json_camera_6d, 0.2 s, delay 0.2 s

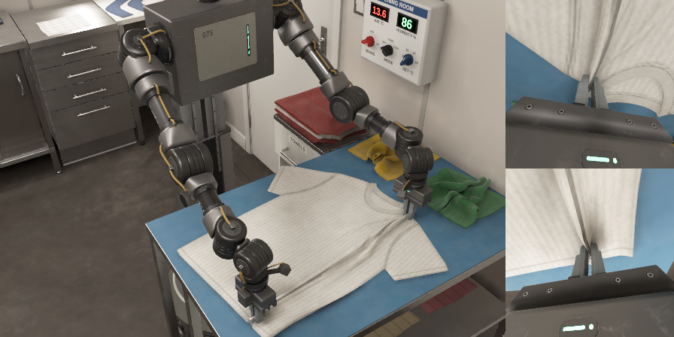R 11 384 1404, 5 82 57, 62 43 -66, 7. L 493 145 1705, 4 82 58, -63 -43 65, 7. Base. Camera 1959, -4 -81 -58
{"right": {"position": [0.011, 0.384, 1.404], "rotation": [0.784, -0.388, 0.485, 0.619, 0.427, -0.659], "gripper": 0.007}, "left": {"position": [0.493, 0.145, 1.705], "rotation": [-0.779, 0.387, -0.493, -0.625, -0.429, 0.652], "gripper": 0.007}, "base": [0.000, 0.000, 0.000]}

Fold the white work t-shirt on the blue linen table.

{"right": {"position": [0.011, 0.387, 1.407], "rotation": [0.783, -0.389, 0.486, 0.620, 0.429, -0.656], "gripper": 0.000}, "left": {"position": [0.493, 0.148, 1.708], "rotation": [-0.779, 0.388, -0.492, -0.625, -0.431, 0.651], "gripper": 0.008}, "base": [0.000, 0.000, 0.000]}
